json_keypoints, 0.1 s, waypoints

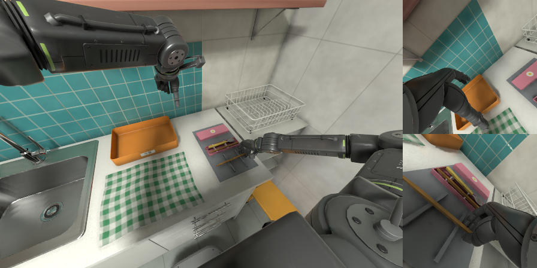R 430 -402 22, 0 0 -100, 100 3 0, 12, tips 12 27 104, 20 52 105, 6 52 105, -8 34 55, -18 32 50. L 558 -113 348, 0 0 -100, -100 0 0, 81, tips 13 11 103, 20 -89 104, 6 -90 105, -8 -34 56, -18 -33 50. Base. Camera 128 -35 588, 65 -28 -70, -39 -92 0
{"right": {"points": [430.6, -401.6, 141.8, 414.1, -402.5, 21.9, 446.1, -401.5, 21.7], "thumb": [12.2, 27.1, 104.4], "index": [20.3, 52.0, 105.2], "middle": [5.6, 51.5, 105.3], "ring": [-8.2, 33.7, 55.2], "little": [-18.0, 32.5, 50.0]}, "left": {"points": [558.2, -112.9, 468.0, 507.7, -112.7, 348.1, 608.3, -112.7, 347.9], "thumb": [12.7, 10.6, 103.2], "index": [19.7, -89.0, 104.3], "middle": [5.5, -89.5, 105.2], "ring": [-8.2, -33.8, 55.8], "little": [-17.6, -32.6, 50.1]}, "base": [0.0, 0.0, 0.000]}

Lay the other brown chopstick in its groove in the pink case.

{"right": {"points": [430.2, -402.1, 142.0, 419.6, -402.8, 22.1, 439.6, -402.2, 22.0], "thumb": [12.2, 32.4, 104.4], "index": [20.3, 45.4, 105.3], "middle": [5.6, 45.1, 105.3], "ring": [-8.2, 33.6, 55.2], "little": [-17.8, 32.5, 50.1]}, "left": {"points": [558.3, -113.0, 467.7, 507.9, -112.9, 347.7, 608.5, -112.9, 347.7], "thumb": [12.7, 10.3, 103.3], "index": [19.7, -89.1, 104.2], "middle": [5.6, -89.6, 105.2], "ring": [-8.2, -33.8, 55.6], "little": [-17.4, -32.6, 50.7]}, "base": [-0.7, 0.0, 0.000]}
